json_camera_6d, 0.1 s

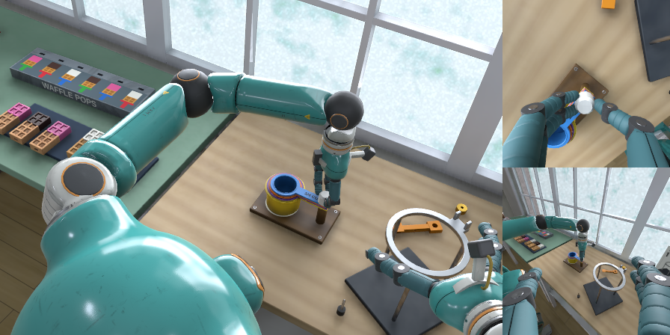R 233 103 728, -11 -40 91, 99 -15 6, 126, tips 0 -75 146, 12 74 147, -12 74 147. L 159 60 1201, -4 70 71, 13 71 -69, 20, tips 0 19 145, 12 -18 146, -12 -18 146. Base. Camera 988, 5 -70 -71
{"right": {"position": [0.233, 0.103, 0.728], "rotation": [-0.114, -0.905, -0.411, 0.987, -0.151, 0.058], "gripper": 0.126, "thumb": [0.000, -0.075, 0.146], "index": [0.012, 0.074, 0.147], "middle": [-0.012, 0.074, 0.147]}, "left": {"position": [0.159, 0.060, 1.201], "rotation": [0.991, -0.059, 0.119, 0.126, 0.711, -0.692], "gripper": 0.020, "thumb": [0.000, 0.019, 0.145], "index": [0.012, -0.018, 0.146], "middle": [-0.012, -0.018, 0.146]}, "base": [0.000, 0.000, 0.000]}

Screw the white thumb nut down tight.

{"right": {"position": [0.233, 0.103, 0.728], "rotation": [-0.114, -0.904, -0.411, 0.987, -0.151, 0.058], "gripper": 0.126, "thumb": [0.000, -0.075, 0.146], "index": [0.012, 0.074, 0.147], "middle": [-0.012, 0.074, 0.147]}, "left": {"position": [0.158, 0.060, 1.200], "rotation": [0.931, 0.287, -0.226, -0.362, 0.651, -0.667], "gripper": 0.005, "thumb": [0.000, 0.008, 0.140], "index": [0.012, -0.009, 0.143], "middle": [-0.012, -0.009, 0.143]}, "base": [0.000, 0.000, 0.000]}
